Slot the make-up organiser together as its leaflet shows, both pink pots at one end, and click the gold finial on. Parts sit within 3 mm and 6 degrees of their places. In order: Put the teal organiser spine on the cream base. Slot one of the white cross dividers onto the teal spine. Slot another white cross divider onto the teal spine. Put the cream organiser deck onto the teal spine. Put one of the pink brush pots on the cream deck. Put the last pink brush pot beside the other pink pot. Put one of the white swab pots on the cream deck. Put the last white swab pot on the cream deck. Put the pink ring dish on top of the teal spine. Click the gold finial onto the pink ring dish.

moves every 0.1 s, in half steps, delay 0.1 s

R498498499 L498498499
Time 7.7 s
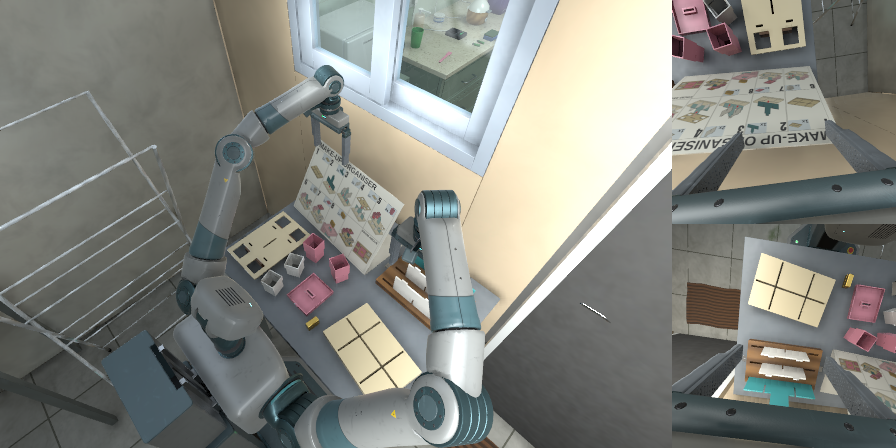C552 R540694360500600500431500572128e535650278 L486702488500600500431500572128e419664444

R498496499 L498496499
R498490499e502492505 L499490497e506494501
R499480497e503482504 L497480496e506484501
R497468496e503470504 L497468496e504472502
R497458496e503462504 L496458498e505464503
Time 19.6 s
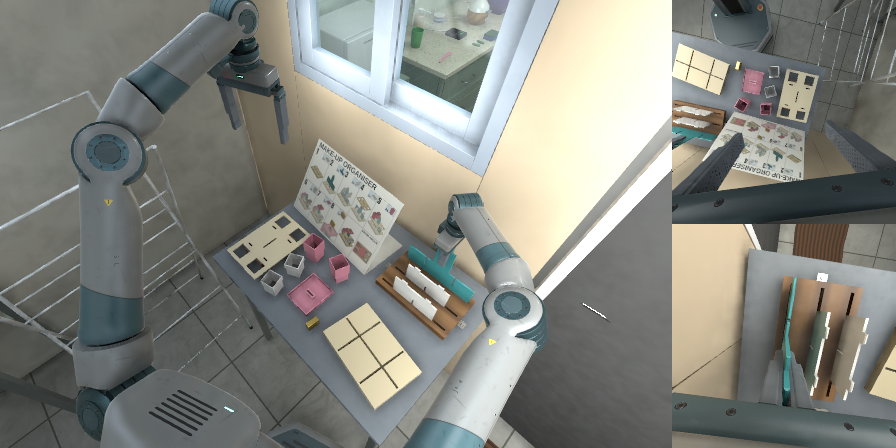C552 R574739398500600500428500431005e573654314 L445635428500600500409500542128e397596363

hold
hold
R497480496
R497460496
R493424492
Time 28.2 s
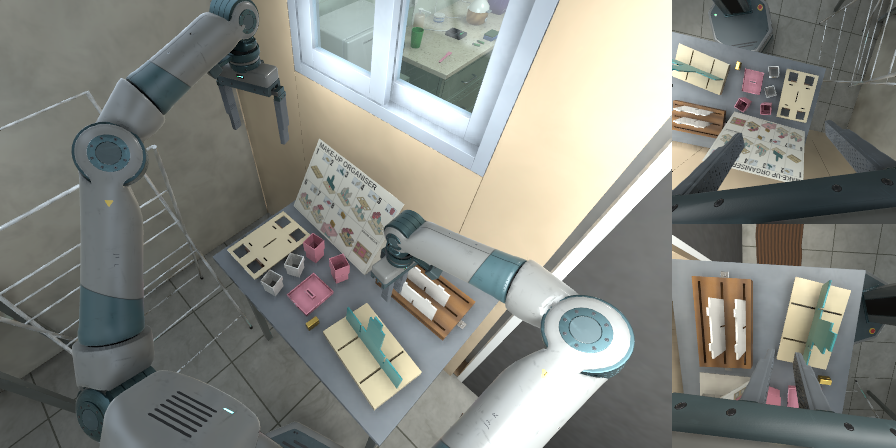C552 R529712360500600499422499438030e579622295 L445635428500600500409500542128e398596363

R560586595503490499500
R553584585504492497500
R542576568504492497500
R531564549e485550535
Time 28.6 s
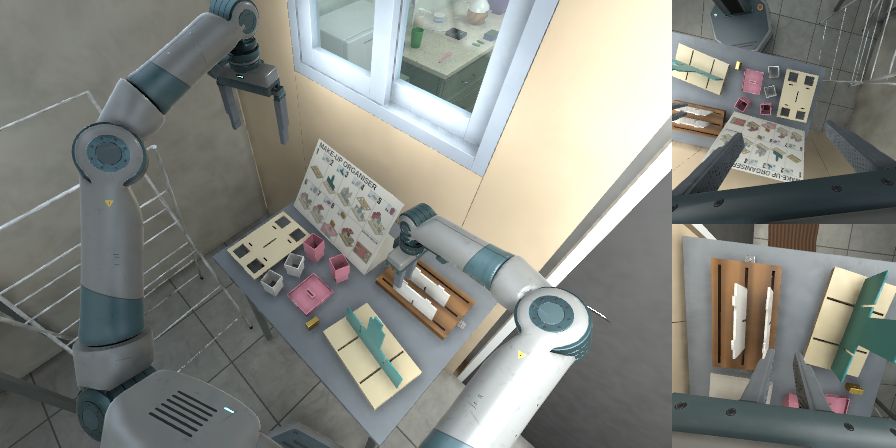C552 R539727377499600499425499433030e577636304 L445635428500600500409500542128e398596363

R517548529503494499500
R509530513
R503516504
hold
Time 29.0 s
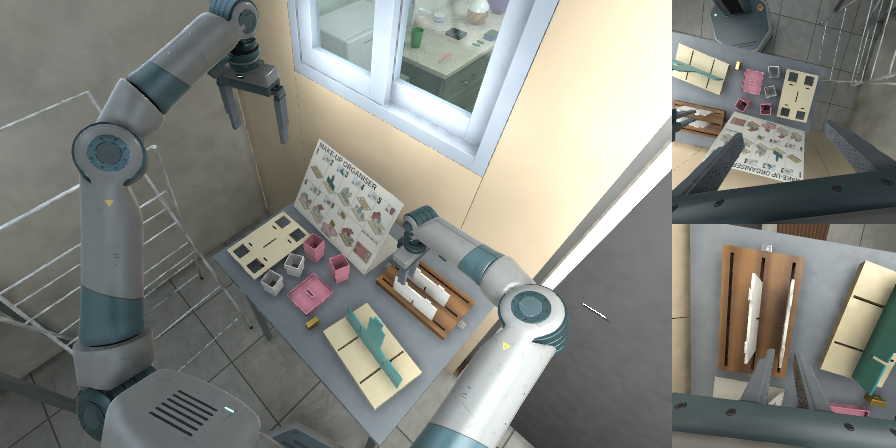C552 R544737384500600499428499431030e575643309 L445635428500600500409500542128e397596363

R499500497
hold
hold
R499508497
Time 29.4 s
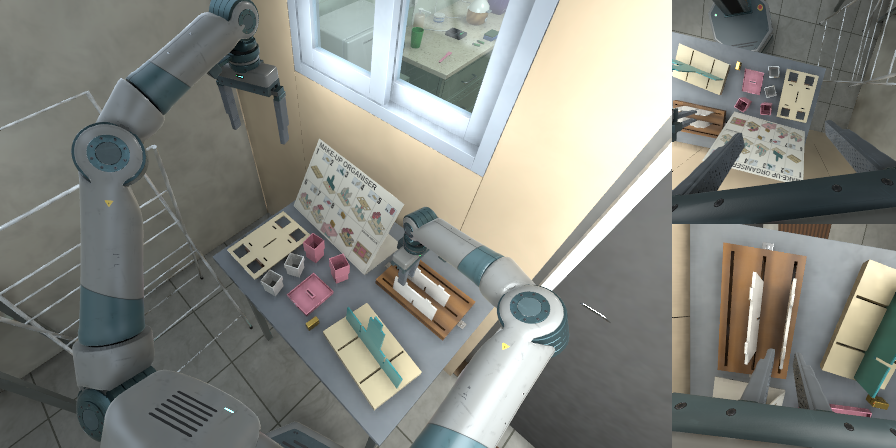C552 R544738384500600500428500431030e576643309 L445635428500600500409500542128e397596363

R499522497
R499542497
R501556498
R501558498
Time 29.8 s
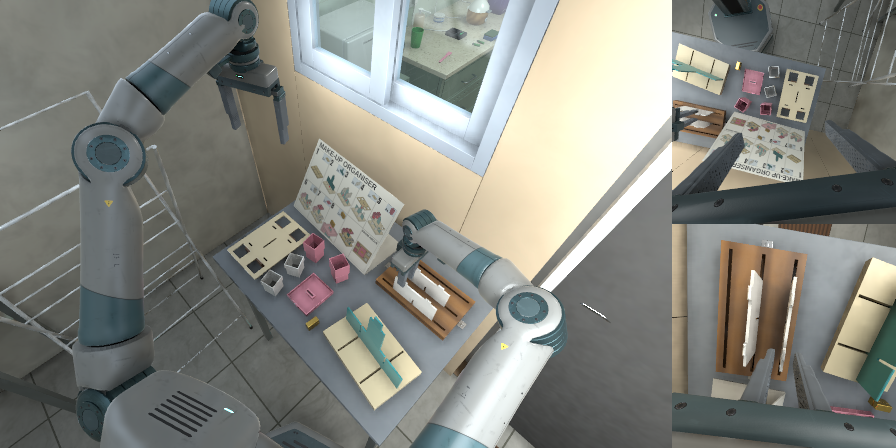C552 R543741384500600500428500431030e576646310 L445635428500600500409500542128e398596363

R499550497e494528513
R499536497e496522509
R499522497
R499510497
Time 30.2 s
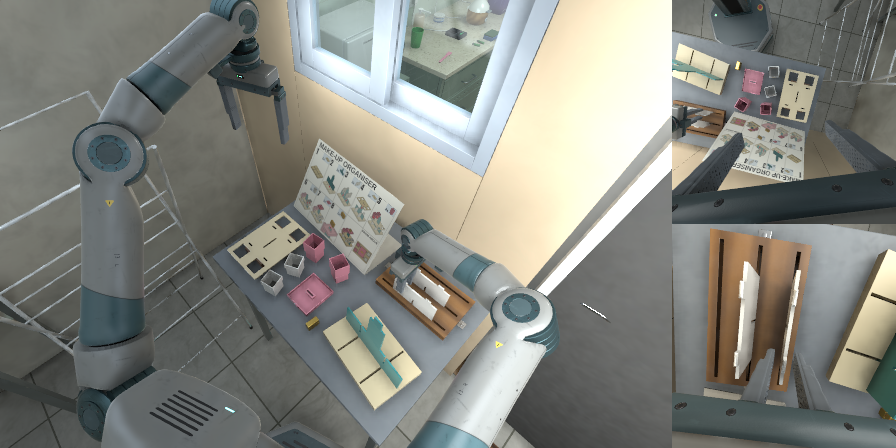C552 R544751384500600500428500431030e575650311 L445635428500600500409500542128e398596363

hold
hold
R499498497500500500470
hold
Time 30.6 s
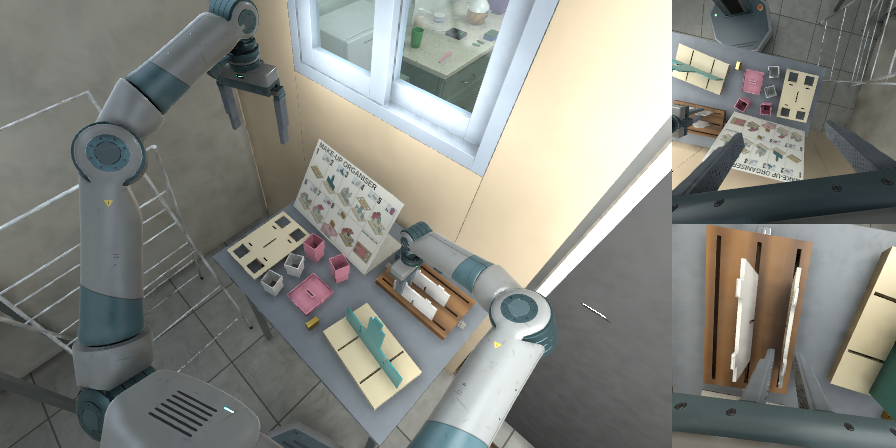C552 R544752384500600500428500431030e575652311 L445635428500600500409500542128e397596363

hold
hold
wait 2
R501482498
R501466498
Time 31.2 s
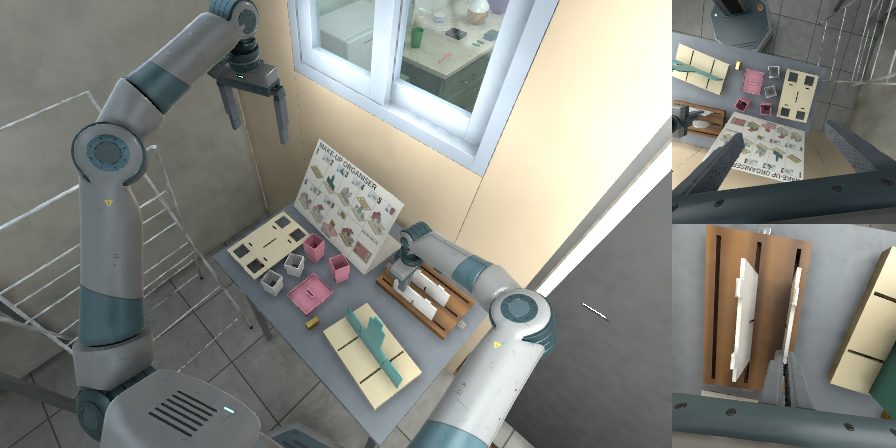C552 R544752384500600500428500431005e575652311 L445635428500600500409500542128e397596363

R499442497501506498500
R497430492500514500500e498460490
R494426477500532500500
R493430461500550500500
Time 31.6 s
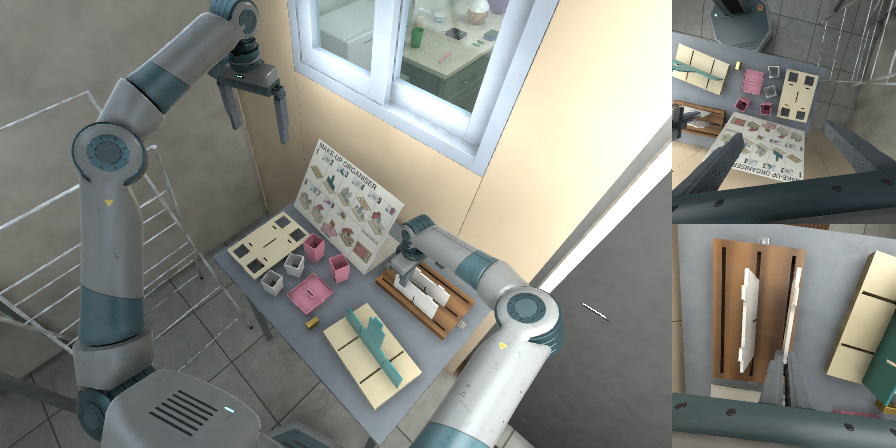C552 R543743383500600500424500435005e576647310 L445635428500600500409500542128e397596363

R488436440500564500500
R488438427500570500500e515438456
R483438418499572502500e515436452
R484440411497574501500e513434448
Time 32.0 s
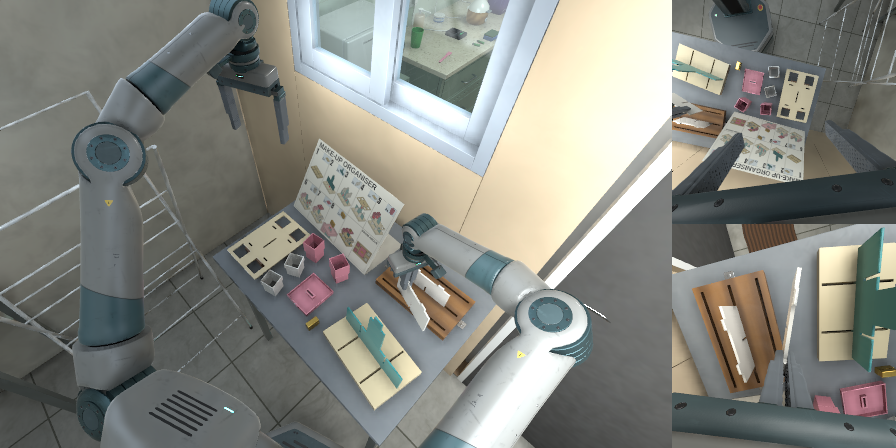C552 R542731373501600501405501468005e579636303 L445635428500600500409500542128e397596363

R481442408497574501500e514438446
R481446408497574501500e510440445
R480458407497572501500e512450445
R480472407497572501500e523478449
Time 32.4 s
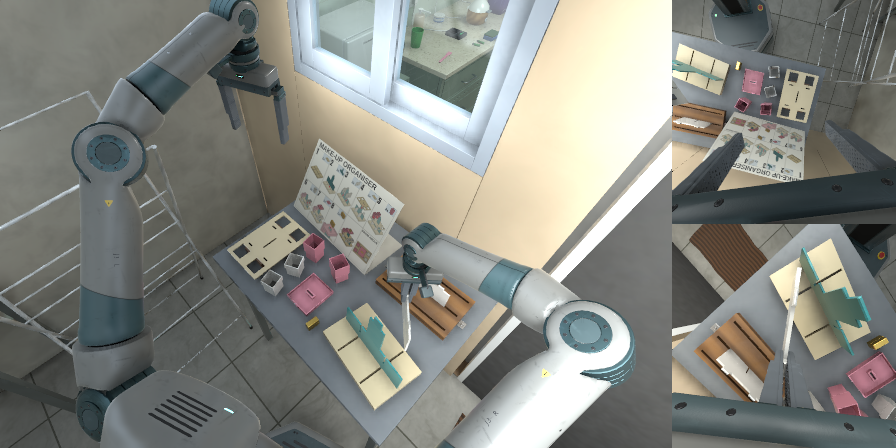C552 R538722358501600501401500512005e581624292 L445635428500600500409500542128e398596363

R481490408497572501500
R483502413499574502500
R485512419499572502500e524508465
R485516428499568502500e525516472
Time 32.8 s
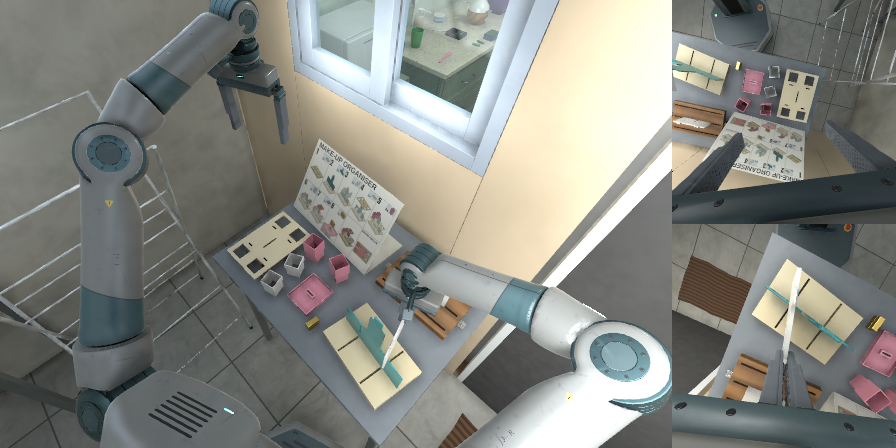C552 R535720342500600500416500554005e585619283 L445635428500600500409500542128e398596363

R489520443497560501500
R492520462499550502500
R495522479499534502500
R496518489500520500500e508522506
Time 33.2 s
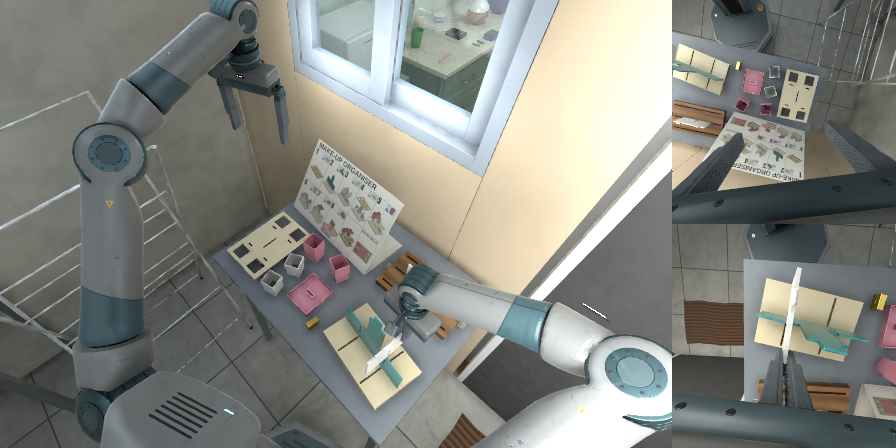C552 R533724333500600500440500580005e588621279 L445635428500600500409500542128e398596363

R496512494
hold
R499500497
hold
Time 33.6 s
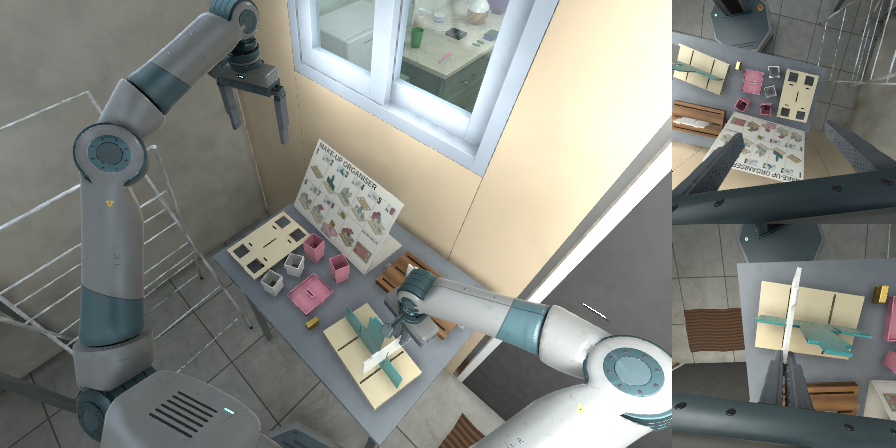C552 R533726333500600500445500583005e589623279 L445635428500600500409500542128e398596363

hold
R498500499
R498502499
R498506499
R498508499
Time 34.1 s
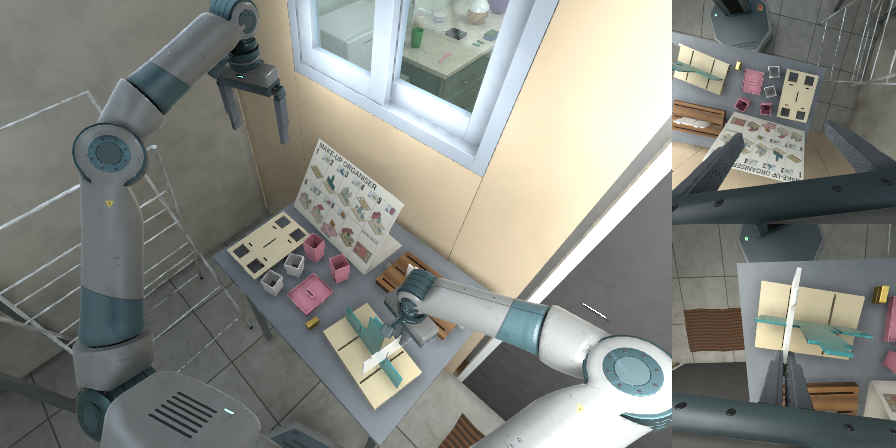C552 R533727333500600500445500583005e589623279 L445635428500600500409500542128e398596363

R497510496
R497512496
R499512497
R498512499
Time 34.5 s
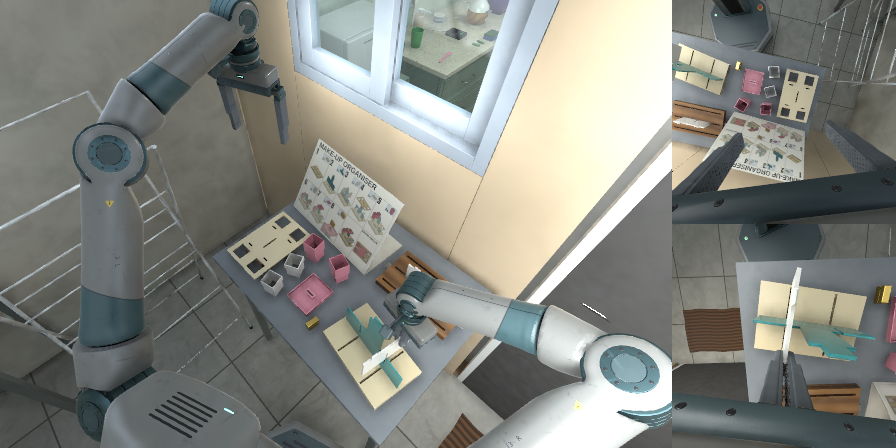C552 R533729333500600500445500583005e589624280 L445635428500600500409500542128e398596363

R499512497
R499514497
R499512497
R499512497e505520507
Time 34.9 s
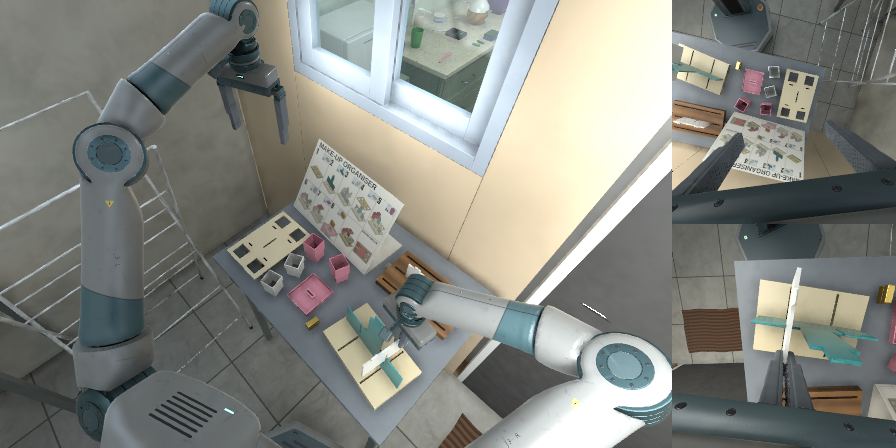C552 R533731333500600500444500583005e589626281 L445635428500600500409500542128e398596363

R499512497e507524508
R499512497e508526506
R498512499e504522509
R498512499e505522507
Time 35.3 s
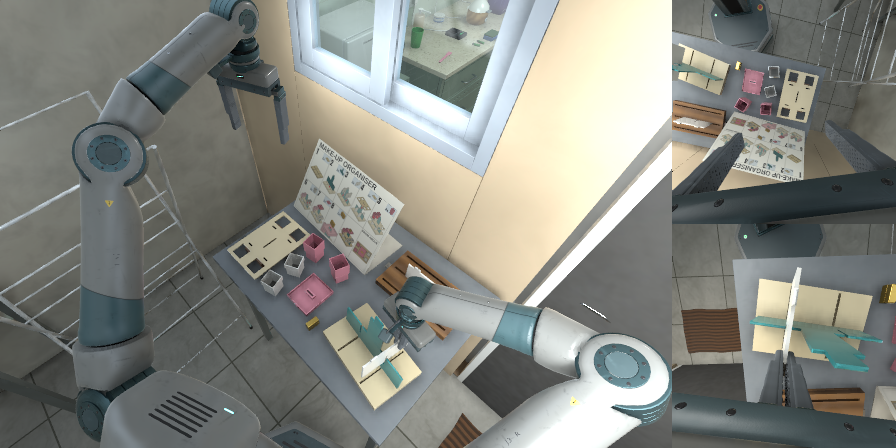C552 R533734333500600500445500583005e591629282 L445635428500600500409500542128e398596363

R498512499e505522507
R499512497
R501512498
R499512497
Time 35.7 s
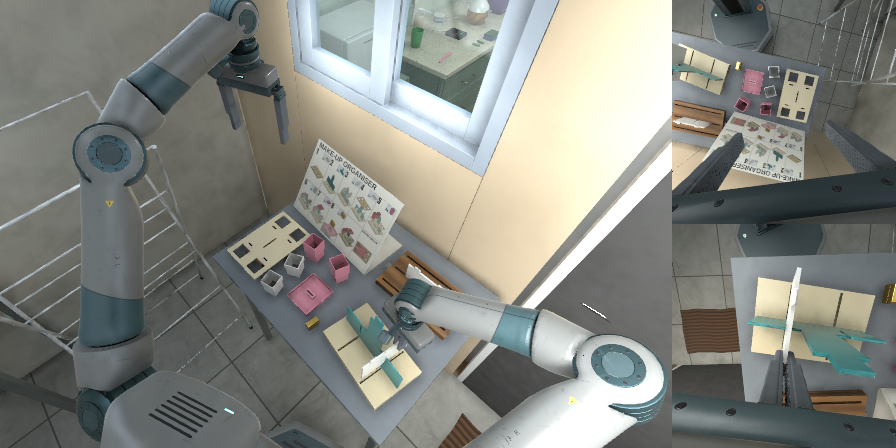C552 R533736333500600500444500583005e591632283 L445635428500600500409500542128e398596363

R499512497
R499512497
R499512497
R498512499
